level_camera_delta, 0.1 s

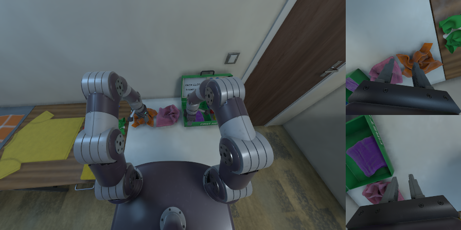R 113 667 420, 1 100 -1, -7 -1 -100, 30. L -205 666 446, 2 100 7, -85 -2 53, 48. Base. Head 0 54. Camera 834, 0 81 58, 100 0 0

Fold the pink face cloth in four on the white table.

R488508518501499501500 L512510505499516501498 B500500500 E500500
